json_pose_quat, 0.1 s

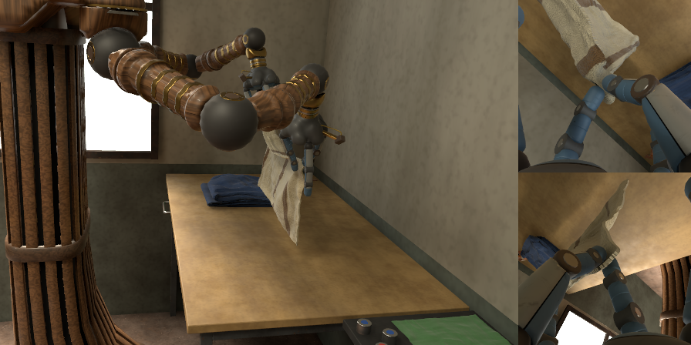R 599 -200 1141, 8 41 -91, -100 5 -6, 0, tips 0 -11 182, 116 0 177, 0 8 183, -116 0 177. L 596 172 1219, 18 -25 -95, -98 3 -19, 2, tips 0 10 179, 116 0 177, 2 -12 179, -115 0 177. Base. Camera 133 -1509 1484, 25 93 -26, 97 -24 7
{"right": {"position": [0.599, -0.200, 1.141], "rotation": [0.173, -0.676, 0.705, 0.123], "gripper": 0.000, "thumb": [0.000, -0.011, 0.182], "index": [0.116, 0.000, 0.177], "middle": [0.000, 0.008, 0.183], "ring": [-0.116, 0.000, 0.177]}, "left": {"position": [0.596, 0.172, 1.219], "rotation": [0.021, 0.679, -0.718, 0.152], "gripper": 0.002, "thumb": [0.000, 0.010, 0.179], "index": [0.116, 0.000, 0.177], "middle": [0.002, -0.012, 0.179], "ring": [-0.115, 0.000, 0.177]}, "base": [0.000, 0.000, 0.000]}

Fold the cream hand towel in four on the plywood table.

{"right": {"position": [0.593, -0.202, 1.148], "rotation": [0.160, -0.684, 0.704, 0.106], "thumb": [0.000, 0.008, 0.171], "middle": [0.000, -0.018, 0.169]}, "left": {"position": [0.591, 0.176, 1.207], "rotation": [0.030, 0.687, -0.712, 0.142], "gripper": 0.000, "thumb": [0.000, -0.005, 0.171], "middle": [0.000, 0.008, 0.167]}}
